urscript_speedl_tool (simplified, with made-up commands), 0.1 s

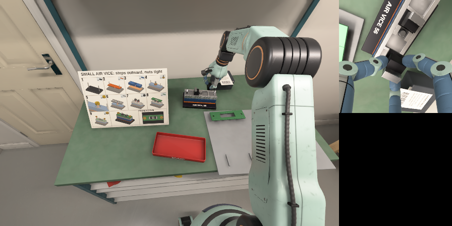R 227 551 630, -9 99 11, 6 -11 99, 26, tips 0 -21 146, 18 10 146, -19 10 146. Base. Head -5 52. Camera 700, 0 79 62, 100 0 0

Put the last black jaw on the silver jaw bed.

speedl(in_tool([0.042, 0.000, 0.017, -0.02, 0.04, 0.06]), a=5)
rq_move(235)
set_thumb([0.000, 0.000, 0.000])
set_index([0.000, 0.000, 0.000])
set_middle([0.000, 0.000, 0.000])
set_base([0.000, 0.000, 0.00])
set_head([0.00, 0.00])
